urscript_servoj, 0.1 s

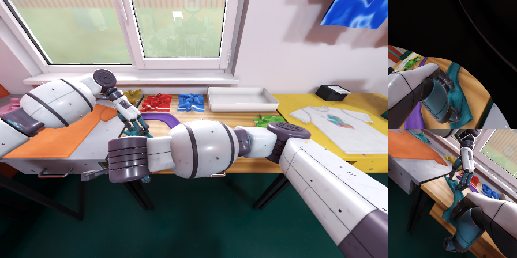R joints 106 13 -85 126 36 -104 89, 534 180 774, 0 0 -100, 98 21 0, 59, tips 22 18 154, 30 98 155, 5 96 154. L joints 104 51 -63 83 112 -95 -86, 740 291 783, 0 -1 -100, 46 89 -1, 60, tips 21 -18 153, 30 -98 155, 6 -99 154. Torso joints 268. Base. Head 0 42. Camera 264 0 1224, 74 0 -67, 0 -100 0
servoj([1.8559, 0.2288, -1.4771, 2.2044, 0.6328, -1.8199, 1.5608]) # right
rq_move(128) # right
set_thumb([0.022, 0.018, 0.154]) # right
set_index([0.030, 0.098, 0.155]) # right
set_middle([0.005, 0.096, 0.154]) # right
servoj([1.8134, 0.8881, -1.1077, 1.4511, 1.9605, -1.6496, -1.4970]) # left
rq_move(126) # left
set_thumb([0.021, -0.018, 0.153]) # left
set_index([0.030, -0.098, 0.155]) # left
set_middle([0.006, -0.099, 0.154]) # left
set_torso([0.268])
set_base([0.000, 0.000, 0.0000])
set_head([0.0011, 0.7321])

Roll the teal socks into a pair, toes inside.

servoj([1.8663, 0.2536, -1.4626, 2.2231, 0.6611, -1.7782, 1.5027]) # right
rq_move(125) # right
set_middle([0.006, 0.100, 0.155]) # right
servoj([1.8133, 0.8873, -1.1095, 1.4519, 1.9560, -1.6478, -1.4964]) # left
set_thumb([0.022, -0.018, 0.154]) # left
set_index([0.030, -0.098, 0.154]) # left
set_middle([0.006, -0.098, 0.154]) # left
set_base([0.000, 0.000, -0.0002])
